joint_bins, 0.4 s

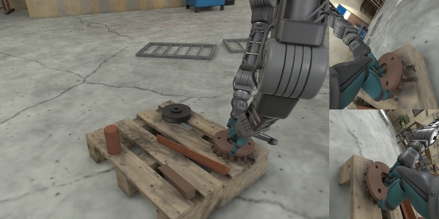R joints -44 16 -34 82 -21 4 -32, 35 -63 164, 36 -6 -93, 23 97 2, 26, tips 13 19 124, 17 77 126, 7 45 63, -10 43 56. L joints 20 31 -116 84 -58 -14 46, 67 37 164, 33 -18 -93, 40 91 -3, 27, tips 15 -18 124, 18 -75 126, 6 -45 63, -10 -43 56. Torso joints 11. Base. Camera 397 814 780, -9 -87 -48, -99 13 -4

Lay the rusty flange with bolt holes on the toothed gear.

131 124 129 119 127 133 127 31 130 128 128 128 128 128 128 128 128 128 128 128 120 126 138 119 114 135 136 31 129 128 129 128 128 128 128 128 128 128 128 128 128 128 128 128
